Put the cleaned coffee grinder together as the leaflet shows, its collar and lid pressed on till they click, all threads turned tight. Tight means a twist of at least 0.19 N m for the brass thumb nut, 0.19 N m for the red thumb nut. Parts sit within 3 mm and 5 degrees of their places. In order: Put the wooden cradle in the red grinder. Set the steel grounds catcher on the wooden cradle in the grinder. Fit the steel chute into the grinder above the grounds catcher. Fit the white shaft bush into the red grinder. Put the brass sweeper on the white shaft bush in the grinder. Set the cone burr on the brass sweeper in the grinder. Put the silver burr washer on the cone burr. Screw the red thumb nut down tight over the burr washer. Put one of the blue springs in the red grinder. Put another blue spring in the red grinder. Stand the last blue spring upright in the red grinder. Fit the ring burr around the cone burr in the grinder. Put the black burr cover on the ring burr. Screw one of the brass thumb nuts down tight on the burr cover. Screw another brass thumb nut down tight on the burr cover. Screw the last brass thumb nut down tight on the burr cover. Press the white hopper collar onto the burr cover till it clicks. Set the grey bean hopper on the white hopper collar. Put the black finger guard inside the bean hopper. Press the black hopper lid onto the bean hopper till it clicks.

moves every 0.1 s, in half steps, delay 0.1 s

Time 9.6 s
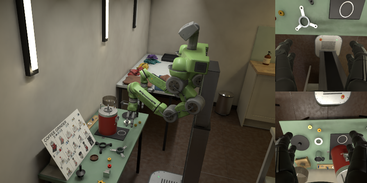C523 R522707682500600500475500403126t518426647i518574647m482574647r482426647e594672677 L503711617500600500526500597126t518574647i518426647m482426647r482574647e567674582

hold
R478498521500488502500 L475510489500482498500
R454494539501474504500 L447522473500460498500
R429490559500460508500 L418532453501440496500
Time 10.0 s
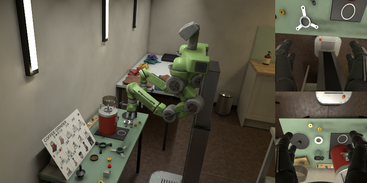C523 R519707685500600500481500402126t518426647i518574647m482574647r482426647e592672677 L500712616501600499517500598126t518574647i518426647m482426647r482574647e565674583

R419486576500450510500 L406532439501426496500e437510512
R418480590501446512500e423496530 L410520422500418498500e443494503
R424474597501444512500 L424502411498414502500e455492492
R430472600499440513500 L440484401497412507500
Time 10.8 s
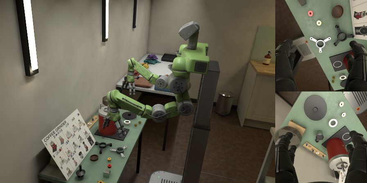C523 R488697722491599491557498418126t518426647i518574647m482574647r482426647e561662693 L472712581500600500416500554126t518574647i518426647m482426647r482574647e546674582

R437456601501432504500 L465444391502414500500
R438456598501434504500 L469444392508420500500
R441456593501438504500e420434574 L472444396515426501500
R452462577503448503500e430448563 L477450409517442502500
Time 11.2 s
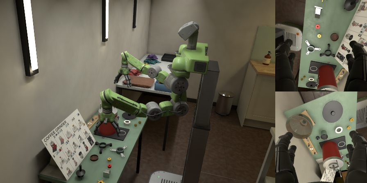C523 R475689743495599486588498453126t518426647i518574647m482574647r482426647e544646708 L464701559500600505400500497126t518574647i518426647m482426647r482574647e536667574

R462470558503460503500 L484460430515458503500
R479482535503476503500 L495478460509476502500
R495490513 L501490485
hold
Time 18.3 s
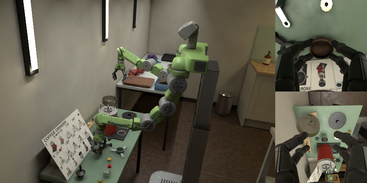C523 R468684753497599486597499476059t518462647i518537647m482538647r482462647e533635719 L449753586492600503460500408043t519530646i518471646m482472646r482529646e532693582

L573490604500496500500
L572498607502494498500
L570502607
L570508607502496500500
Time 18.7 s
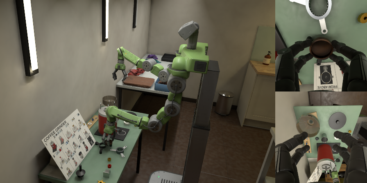C523 R468684753497599486597499476059t518462647i518537647m482538647r482462647e533635719 L464751608491600502463499407043t519530646i518471646m482472646r482529646e544697587

L570510607502494500500
L568512610502494498500
L562514609502494498500
L548512610502492498500
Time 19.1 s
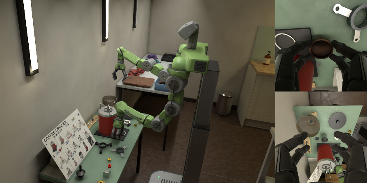C523 R468684753497599486597500476059t518462647i518537647m482538647r482462647e533635719 L478753630491600502467499406043t519530646i518471646m482472646r482529646e551699591

L530510606502490498500
L509512584502490498500
L496516556502492498500
L494512526
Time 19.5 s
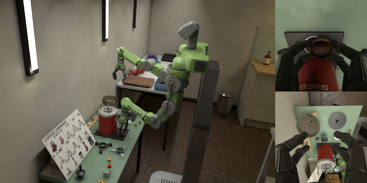C523 R468684753497599486597500476059t518462647i518537647m482538647r482462647e533635719 L485755651492600501473499404043t519530646i518471646m482472646r482529646e548697599

hold
L502498498
hold
L502498500502500500500m500513497
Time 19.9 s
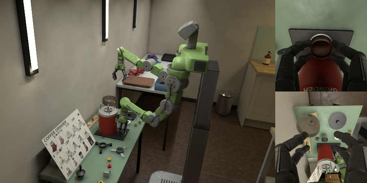C523 R468684753497599486597500476059t518462647i518537647m482538647r482462647e533635718 L484757655493600501475499403043t519530646i518471646m482472646r482529646e546696602

L498502500
L496506501502500500500
L498514498
L502520498
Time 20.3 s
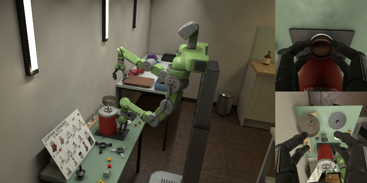C523 R468684753497599486597500476059t518462647i518537647m482538647r482462647e533635719 L484758655494600502475500403043t519530646i518471646m482472646r482529646e545696602

L503514497
hold
hold
Lt500492498i500511497m500510498r500489497
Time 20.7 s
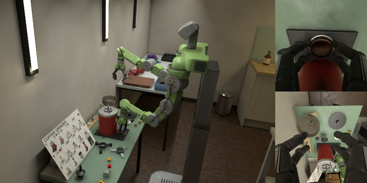C523 R468684753497599486597500476059t518462647i518537647m482538647r482462647e533635719 L484761655494600502475501403043t519530646i518471646m482472646r482529646e545697602

Lt500497499i500504499m500503499r500496499
Lt500501500i500499500m500499500r500501500
L502500498t500501500i500499500m500499500r500501500
Lt500502500i500499500m500499500r500502500
Lt500502500i500498500m500498500r500502500
Lt500503500i500498500m500497500r500503500
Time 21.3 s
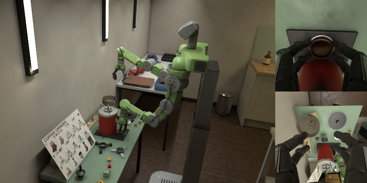C523 R468684753497599486597500476059t518462647i518537647m482538647r482462647e533635719 L484761655494600502475501403048t519533646i518469646m482470646r482531646e545697602

Lt500502500i500498500m500498500r500502500
R503502493500502500500 L502494498t500502500i500497500m500496500r500503500
R501520477500514502500 L502474498t500502500i500496500m500496500r500503500
R499542459502530502500 L503456493
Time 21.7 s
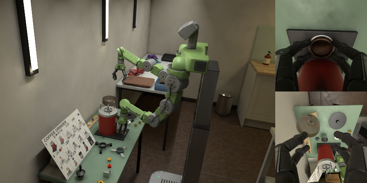C523 R468685753497599486597500475059t518462647i518537647m482538647r482462647e533636718 L484760655494600502475501403053t519535646i518466646m482467646r482534646e545697602

R498568439502546500500 L509458475500502502500
R498582427502558500500 L513470450500504502500t500497501i500503501m500502501r500498501
R496592419502564500500 L502484420t500495501i500505501m500504501r500496501
R495592417502564500500 L486492394t500495500
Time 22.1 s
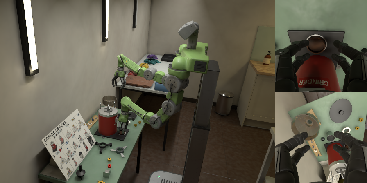C523 R467700740492599490582501443059t518462647i518537647m482538647r482462647e537652711 L485752648492600503473501404054t519535647i518465647m482465646r482535646e548697598

R495594417502564498500 L475498381500500500500t500494500i500505500m500505500r500495500
R494594419500564498500 L470498376t500495500i500505500m500505500r500495500
R492594422500564498500 L466498377498498502500t500496499i500506499m500506499r500494499
R494594421500566498500 L465498381t500499500i500502500m500502500r500498500
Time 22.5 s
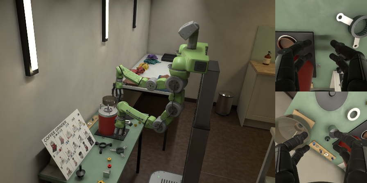C523 R465720724490599495548500413059t518462647i518537647m482538647r482462647e541670700 L479751624492600504473502404041t519528647i518471647m482471647r482529647e553699589

R495592423502566498500 L470500402498498500500i500501500m500501500r500499500
R494588428502562500500 L475498428498498500500
R495572442500552500500 L487500460
R497554458498538500500
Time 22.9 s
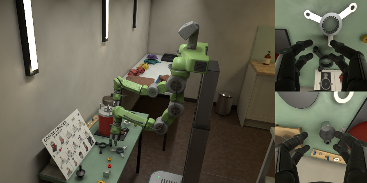C523 R464739708491600500505501400059t518462647i518537647m482538647r482462647e544680691 L473751606492600504474502403039t519528647i518473647m482473647r482527647e553699585

R497528478500522502500
hold
hold
L502498500
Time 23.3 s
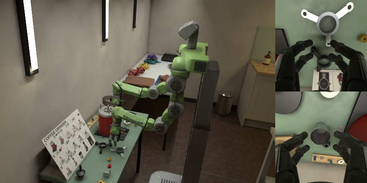C523 R463745704491600502492501400059t518462647i518537647m482538647r482462647e544683688 L473752605492600503474501403039t519528647i518473647m482473647r482527647e553699585

hold
hold
R502498502
hold
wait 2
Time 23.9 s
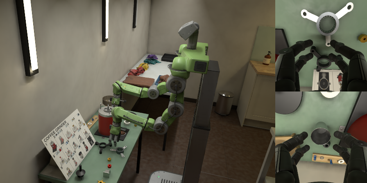C523 R463744705491600502492501400059t518462647i518537647m482538647r482462647e544683688 L473751605492600503475501403039t519528647i518473647m482473647r482527647e553699585

R502516502498500498500
R501534504t500503500i500497500m500497500r500503500
R501542504t500505500i500495500m500495500r500505500
R500536502t500505500i500495500m500495500r500505500
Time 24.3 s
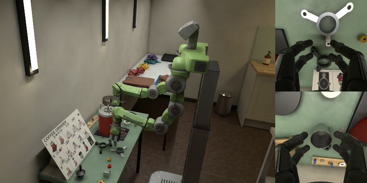C523 R463749705492600500492500400057t518463647i518536647m482537647r482463647e544683688 L473751605492600503475501403039t519528647i518473647m482473647r482527647e553699585

R504522499t500502500i500497500m500497500r500503500
Rt500506499i500492499m500492499r500508499
Rt500503499i500497499m500497499r500503499
Rt500507498i500491498m500491498r500509498
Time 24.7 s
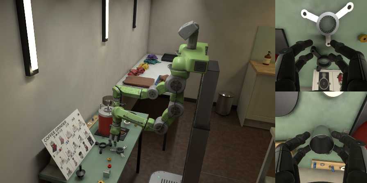C523 R463753705492600500492500400045t518469646i518530646m482530646r482470646e544684688 L473751605492600503475501403039t519528647i518473647m482473647r482527647e553699585

Rt500503500i500497500m500497500r500503500
Rt500503501i500500501m500501501r500499501
Rt500502500i500496500m500496500r500504500
Rt500506498i500489497m500488497r500512497
Rt500510497i500482495m500482495r500517495
Ri500484495
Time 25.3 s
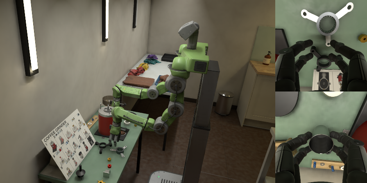C523 R463753705492600500492500400038t518473646i518527646m482527646r482472646e544684688 L473751605492600503475501403039t519528647i518473647m482473647r482527647e553699585

Ri500485496m500485496r500515496
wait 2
R505476497
R512454491
R537450473500498502500
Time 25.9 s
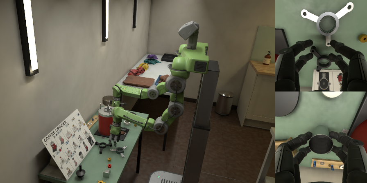C523 R463750705492600500492500400037t519473646i518526646m482527646r482473646e544684688 L473752605492600503475501403039t519528647i518473647m482473647r482527647e553699585

R567458452
R589468431500500500500
R593472415500504500500
R588480400500506500500
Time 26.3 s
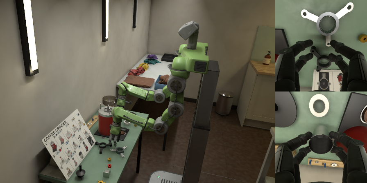C523 R477742694490599501492500400037t519473646i518526646m482527646r482473646e557689683 L473751605492600503475501403039t519528647i518473647m482473647r482527647e553699585

R577486388498508500500
R559500380498512498500
R536514379499516496500
R506518392499516496500
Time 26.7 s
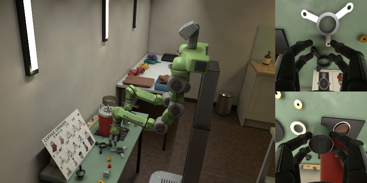C523 R491740671489599502485500401037t519473646i518526646m482527646r482473646e573694677 L473751605492600503475501403039t519528647i518473647m482473647r482527647e553699585

R480512412497514497500
R462510441497510497500
R457512465498506498500
R474508483498504500500
